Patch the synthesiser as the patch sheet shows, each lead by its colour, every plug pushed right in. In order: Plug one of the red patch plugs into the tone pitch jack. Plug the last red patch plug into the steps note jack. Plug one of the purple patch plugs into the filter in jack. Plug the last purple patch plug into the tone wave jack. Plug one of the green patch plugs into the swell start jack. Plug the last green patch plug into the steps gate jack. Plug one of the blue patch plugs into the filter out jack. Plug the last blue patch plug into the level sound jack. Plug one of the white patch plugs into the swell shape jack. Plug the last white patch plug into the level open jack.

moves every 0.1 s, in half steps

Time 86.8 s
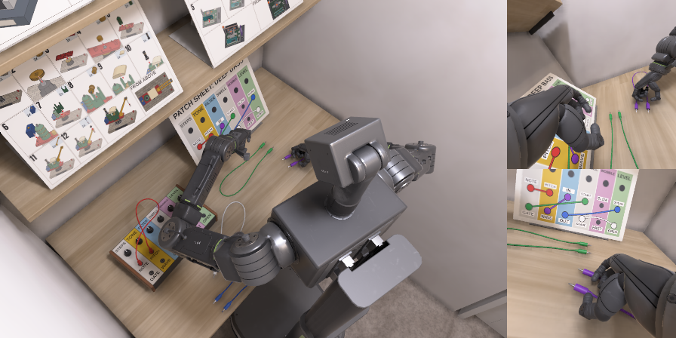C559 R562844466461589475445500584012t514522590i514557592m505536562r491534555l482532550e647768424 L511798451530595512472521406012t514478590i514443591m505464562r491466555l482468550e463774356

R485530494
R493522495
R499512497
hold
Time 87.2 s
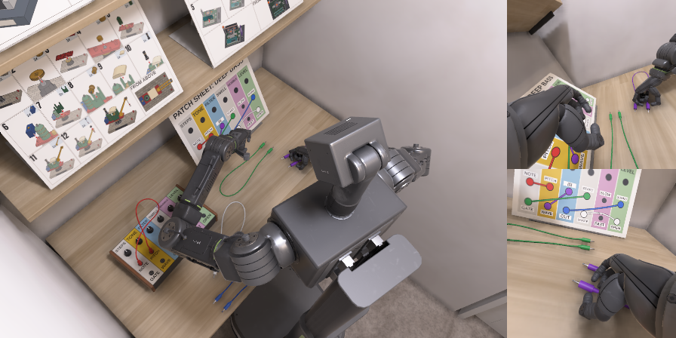C559 R560849465461589475446500584012t514522590i514557592m505536562r491534555l482532550e645772423 L511798451530595512472521406012t514478590i514443591m505464562r491466555l482468550e463774356

hold
hold
Rt501502501i500497500
Rt501504501i500495500
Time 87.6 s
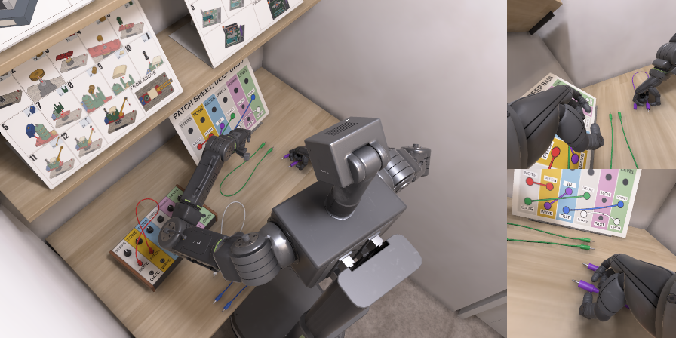C559 R560849465461589475446500584011t514522590i514556592m505536562r491534555l482532550e645772423 L511798451530595512472521406012t514478590i514443591m505464562r491466555l482468550e463774356

R500500496t501504500
Rt500504500i501495500
Ri501495500
Ri501495500
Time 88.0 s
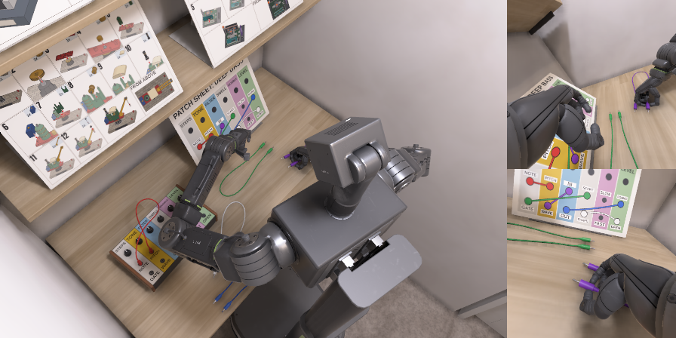C559 R560849465461589475446500584004t515526591i515550592m505536562r491534555l482532550e645772423 L511798451530595512472521406012t514478590i514443591m505464562r491466555l482468550e463774356

Rt500502500i501495500
Rt500498500i500499500
Rt500506497i501493496m500500499r500500499l500501499
Rt501514492i502487490m500500497r500500497l501501498
